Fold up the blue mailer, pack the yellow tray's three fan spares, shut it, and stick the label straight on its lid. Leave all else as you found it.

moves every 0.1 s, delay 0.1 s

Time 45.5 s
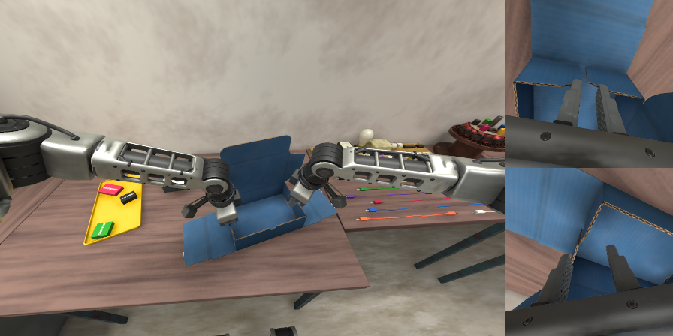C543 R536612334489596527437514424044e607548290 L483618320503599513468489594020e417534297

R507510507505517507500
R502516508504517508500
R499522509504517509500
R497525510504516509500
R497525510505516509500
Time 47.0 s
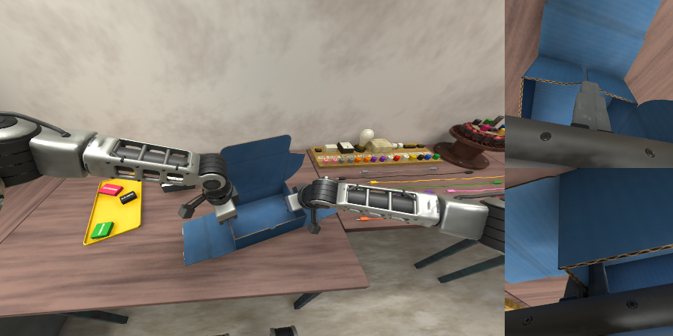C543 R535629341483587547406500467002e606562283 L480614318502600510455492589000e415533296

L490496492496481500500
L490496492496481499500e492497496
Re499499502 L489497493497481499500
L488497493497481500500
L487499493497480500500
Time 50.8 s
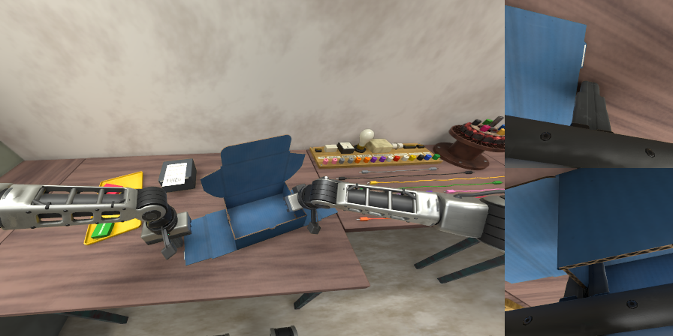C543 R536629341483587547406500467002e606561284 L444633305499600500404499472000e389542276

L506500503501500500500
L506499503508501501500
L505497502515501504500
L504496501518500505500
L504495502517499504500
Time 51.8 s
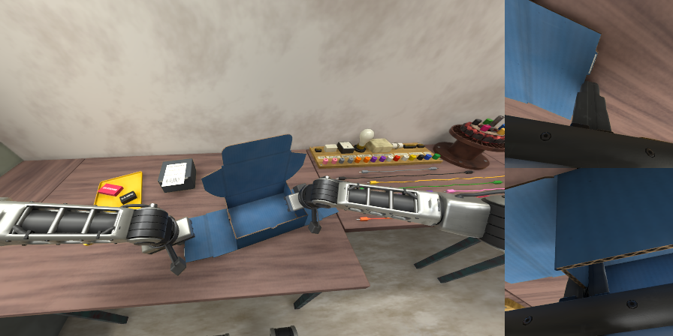C543 R536629341483587547406500467002e607560284 L446628306496596528408508461000e388544273

L508479503507500482500e478492468
L509480503506500482500e482493470
L510479504506501482500e486494472
L512479505507504483500e489492477
L515478506507506484500e492493482
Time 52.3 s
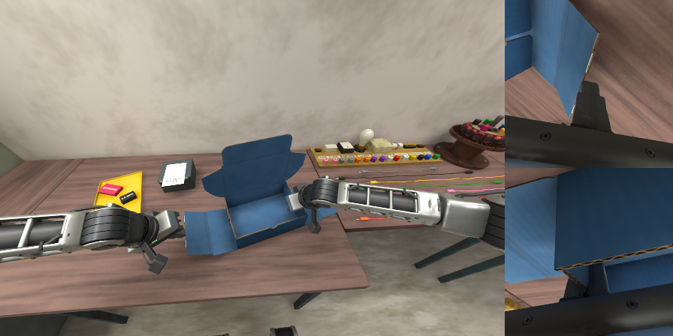C543 R536629341483587547406500467002e607561284 L451617307527588538416541465000e378540258

L520478507504506483500
L523479508501505483510
L523485509497505488509
L522492508494506492516
L521496508492507495500
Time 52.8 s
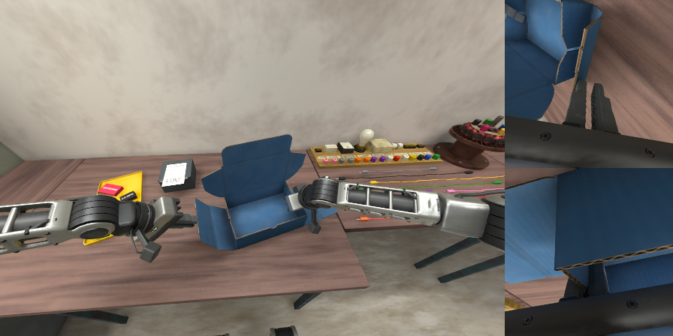C543 R536629341483587547406500467002e606561284 L463607311554577534427563474010e377536257

L521497508492507496531
L518501507494505497500e512494524
L514506506497503498523
L512509505
L512509504498501499518
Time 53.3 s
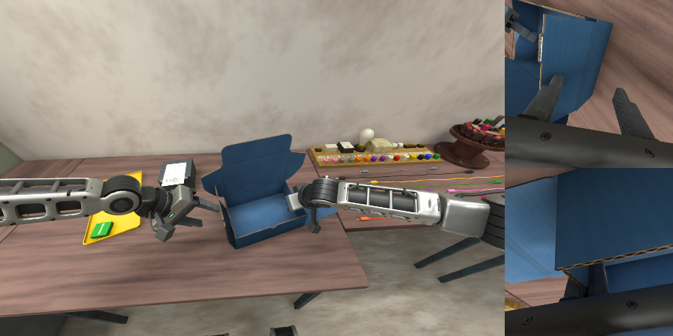C543 R536629341483587547406500467002e606560284 L471607315560576523428564475064e382533267

L511510503499501499500
L510509503500500499508
L509509503500500499500
L511508504500500500488
L514507506
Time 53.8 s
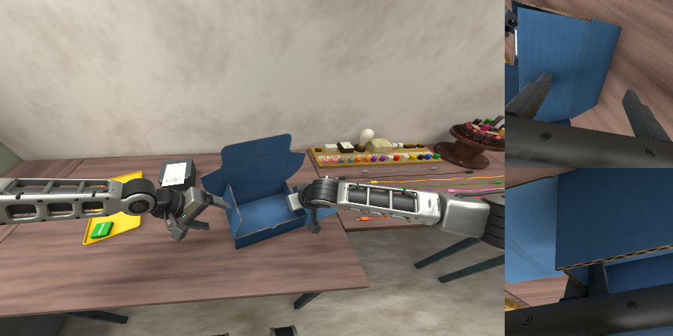C543 R536629341483587547406500467002e606560284 L477612317562575522429566475078e387537274

L517506507500500501483
L518504507499500502500
L515505506498500505491
L513502505497500508500
L510502504496500512500
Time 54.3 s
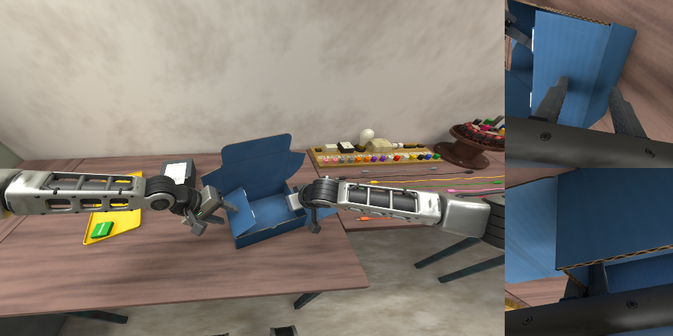C543 R536629341483587547406500467002e607560284 L485614319557580520425560473051e394539282

L508502503495500515500
L505504502494500517500e527486523
L503505501494500518500
L502506501494501519500
L501508501493501519500
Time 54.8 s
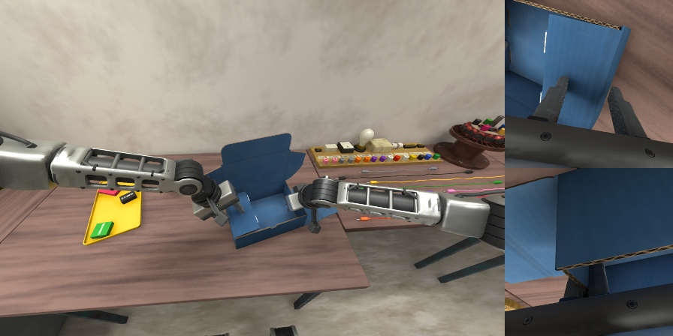C543 R536629341484587547406500467002e606560284 L486616320533594512412535468051e405534291

L501509500493500519497
L500509500493500519500
L499510500494500519500
L497512501501499517500
L494515502508499516496e528496507
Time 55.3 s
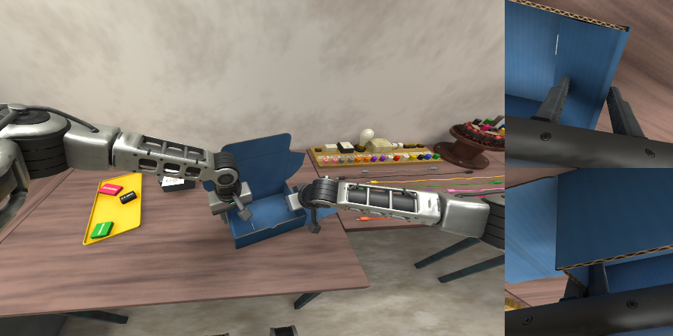C543 R536629341483587547406500467002e606561284 L487620320500600502406501466048e423532300

L492516503512499515500e528498506
L492515503513499515494e529499505
L493513503515499512500e524502503
L494508504516499508471
L492504502514500505500
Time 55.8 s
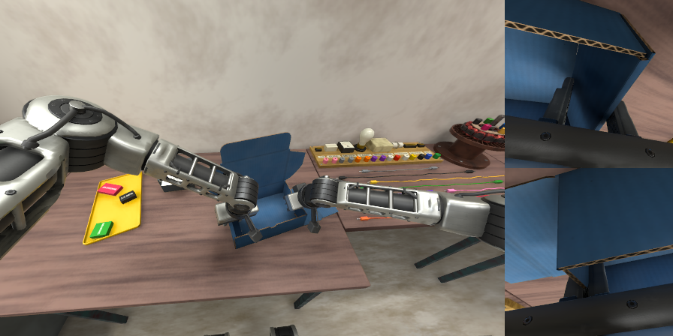C543 R536629341484587547405500467002e606561284 L483626321476594525408486462027e438532303

L495505501511500503500e502507500
L494506502510500502500e496514499
L494506502511501500500e495513499
L494507502512502498500e492514498
L495508503511502498500e491518497
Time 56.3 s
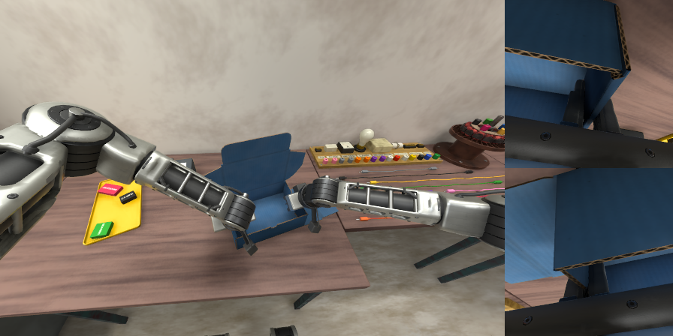C543 R536628342483587547406500467002e606560284 L482625322481588543406496466011e436533302

L495511503e493522496
L496514501e497519497
L497517501501499501500e498519497
L498516500e499517497
L498515500e499514497
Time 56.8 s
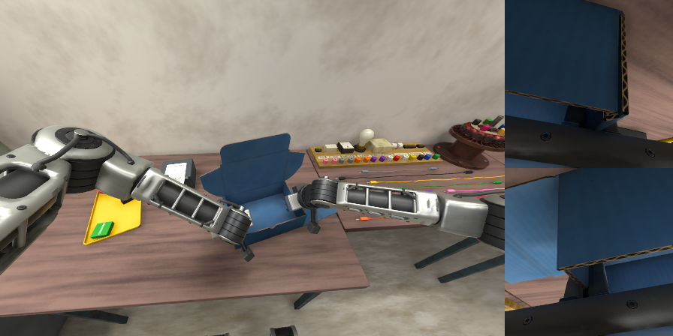C543 R536629342483587547406500467002e606561284 L481629323483585551406501466010e432541301

hold
hold
hold
hold
L498512500500500501495
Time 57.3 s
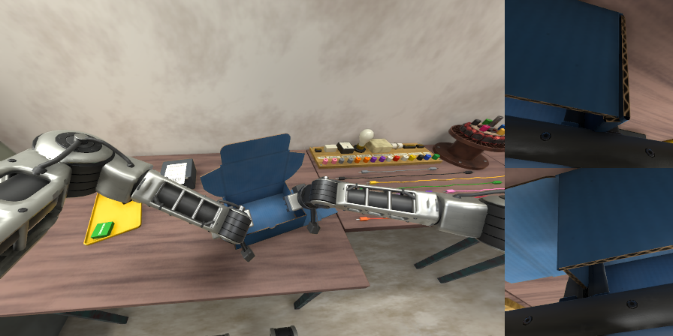C543 R535629342483587547406500467002e606561284 L482630322483585550406501466010e431543301

L498511500500500501495
L498509501501500501495
L498510501
L498512501
L498514501
L498515501
hold
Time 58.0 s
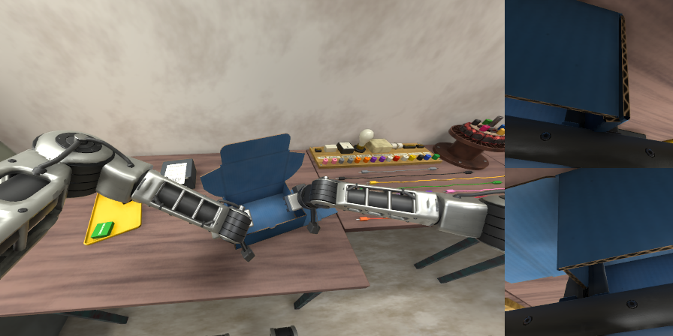C543 R536629342483587547406500467002e606561285 L482630323483585549406500466009e431543301

hold
L498516501501500501509
hold
L497517501
L497518501501500501500
L497519501
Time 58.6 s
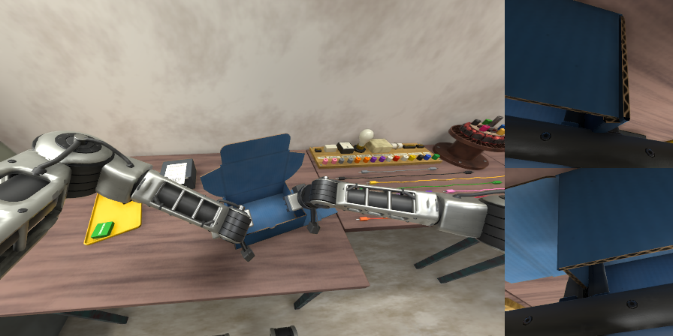C543 R536629342483587547406500467002e606561285 L482630323483586549406501466010e431543301

L497519501
hold
hold
hold
hold
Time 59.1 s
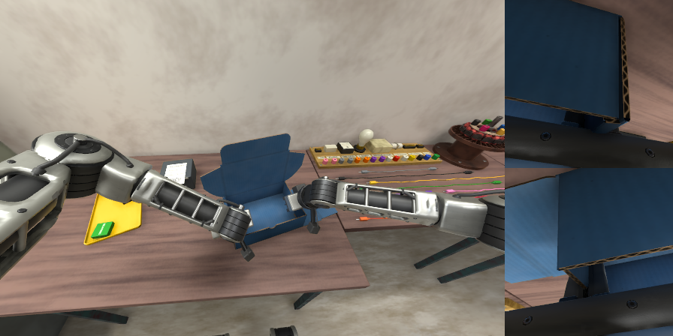C543 R536629342483587547406500467002e606561285 L482630322483586548406501466010e431543301

hold
hold
hold
L496513501502500502515
L495509501
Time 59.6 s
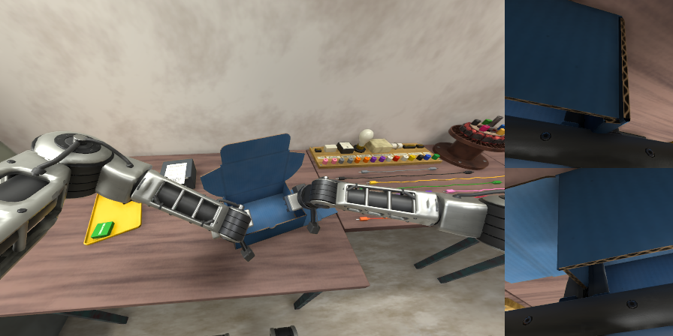C543 R536629342483587547406500467002e606561285 L482630322483586548406501466010e431543301

L494507502503497507500
L492506502504494512500
L493506503503492514500
L494507503503492513500e527510501
L495510503503493510500e522510500
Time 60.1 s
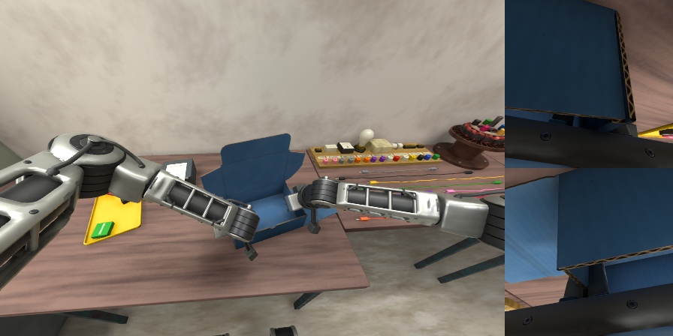C543 R536629342483587547406500467002e606561284 L480629322468583546409488460026e437544301

L495513503e516511499
L494516503
L494519503
hold
hold
L493519502503497505475
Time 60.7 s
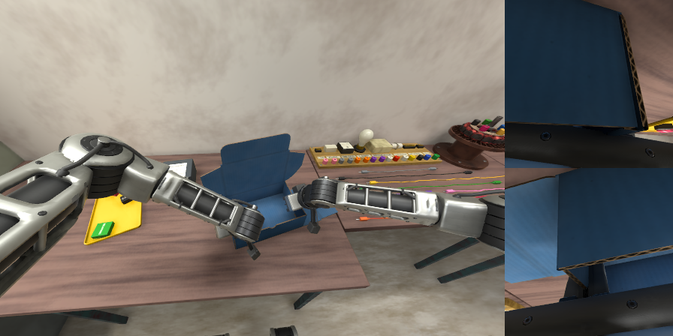C543 R536629342483587547406500467002e606561285 L480629322466582546410486458026e438545302

L492519502
hold
hold
hold
L493510502503496507525
L496503502502496506500
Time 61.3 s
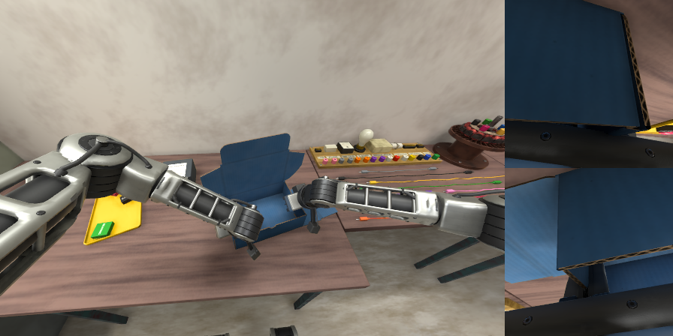C543 R535629342483587547406500467002e606561285 L480629322468582547410488459020e438545302

L499498502500499501500
L503496502498503493500
L504493500497506488500e478487499
L505492498496506487500e474488497
L503495499497504492500e482494497
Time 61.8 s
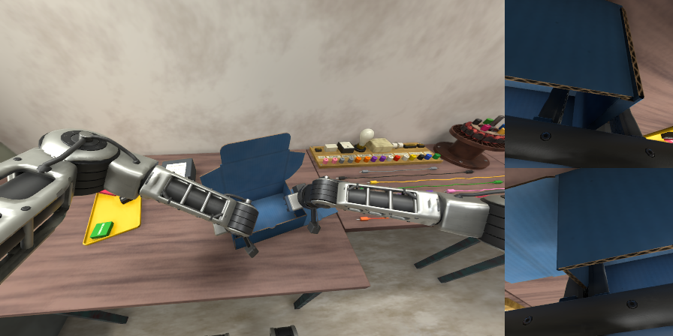C543 R536629341483587547406500467002e606561284 L481627322477587544407494463045e432542301

Le494498499
hold
hold
hold
L500500501
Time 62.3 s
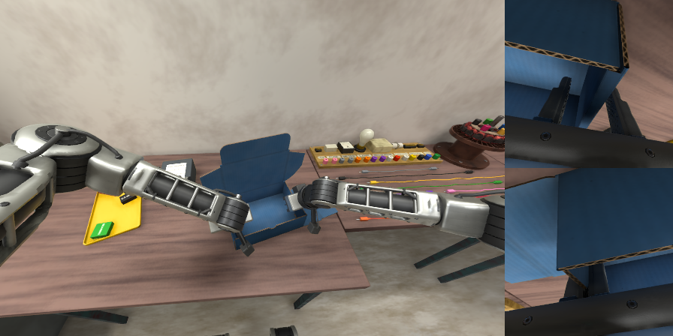C543 R536629341483587547406500467002e606561284 L482626321485589543406500466045e428540300

L500502502503500501465
L499505503507500502500
R500503500500500500533 L498509502507500502500
R500500502 L499510501
R501489500497500499500 L499512500501500501500
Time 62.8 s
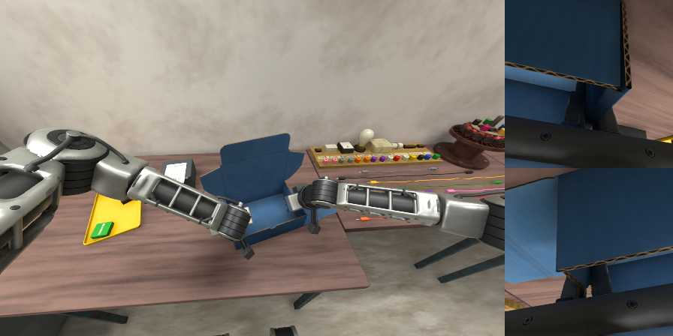C543 R536629341483587547406500467023e606561284 L481627323483585550406501466010e430542300

R502470495492499497500 L498512500500500501497
R504460490489499496500 L498513499500500500508
R506458490487500495500 L498516499
R517468497486500495500 L498517499499500501490
R533484507486500495500
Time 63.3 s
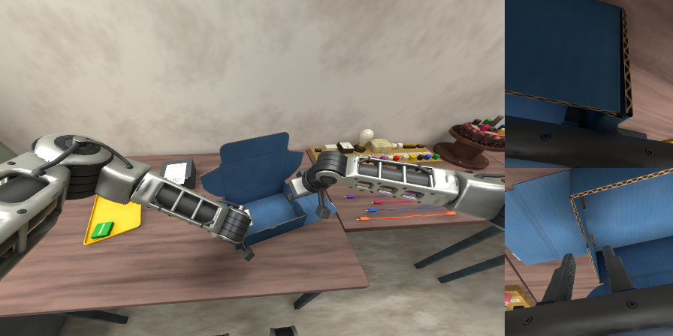C543 R538612338489594532406500467035e608553287 L481630323483585550406501466010e430544300

R545500517487500496464
R549508521488500496500
R547515521489500496500e501495501 L498514500501500500500
R544523520490500496500
R542529519491500497500
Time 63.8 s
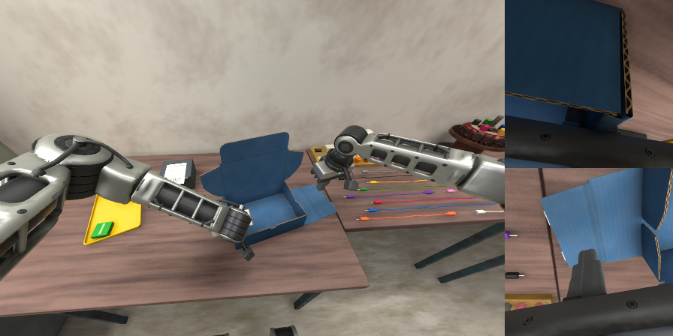C543 R562614347496599510406500467000e610548287 L481630323483585549406500466009e430544300

R541532519492500497500
R532525515494500497500
R516513507
hold
hold
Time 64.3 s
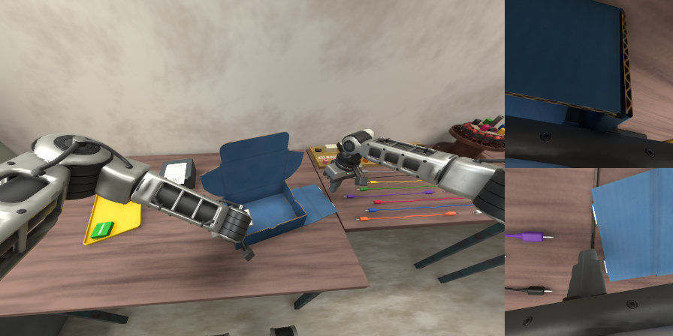C543 R577625353500600500406500467000e606551290 L481630323483585549406500466009e430544300

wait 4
R499501501
hold
hold
R500501501
R500502501
R500510501499496500500
R499518501499494500500
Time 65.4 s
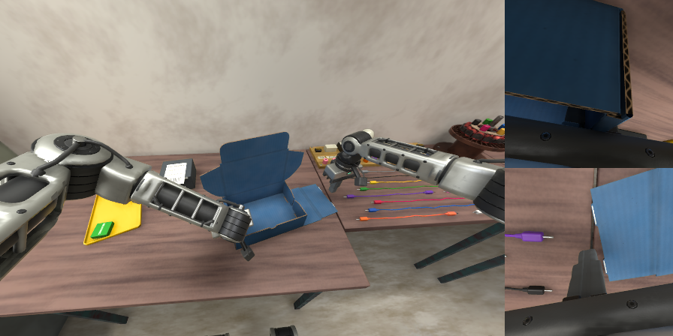C543 R576626353500600500406500466000e605552290 L481630323483585549406500466009e430544300

R498520500500495500500
R498518500
R496512500
R494505499
R491504498
